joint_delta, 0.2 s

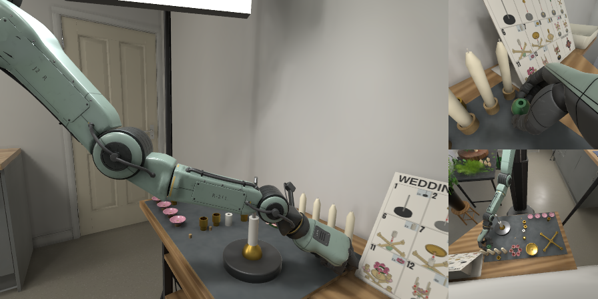R joints 29 33 43 3 -27 47, 772 -330 887, 53 24 -81, 41 -91 0, 35, tips 20 28 149, 31 82 150, 8 83 150, -13 49 77. Torso joints 783. Base. Camera 211 -643 1277, 55 82 -18, 83 -55 3

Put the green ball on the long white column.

R500500500500500500485t500508499i499496499m500496499r500500497 B500500500
